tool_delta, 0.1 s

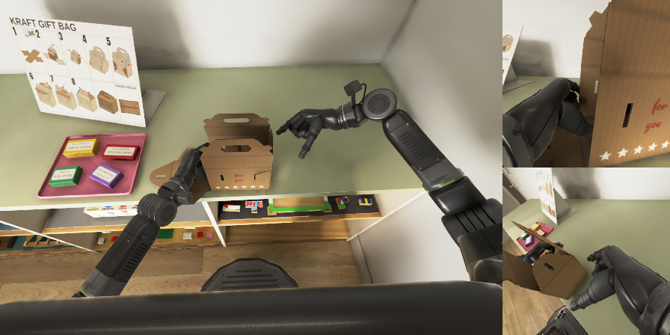R 108 471 374, -65 61 -46, -45 19 87, 66, tips 15 -9 124, 16 101 125, 6 43 78, -10 40 67, -22 39 60. L -103 555 370, 70 54 46, 18 49 -85, 56, tips 22 1 125, 15 -97 126, 6 -44 74, -10 -40 66, -21 -40 59. Base. Head -2 57. Camera 1389, 0 85 53, 100 0 0

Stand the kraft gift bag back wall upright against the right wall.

R500501500500500500522t500497499i505505499m498549547r496533553l499514542 L490506508500497502510t475511494i501501500m500500500r500500500l500500499 B500500500
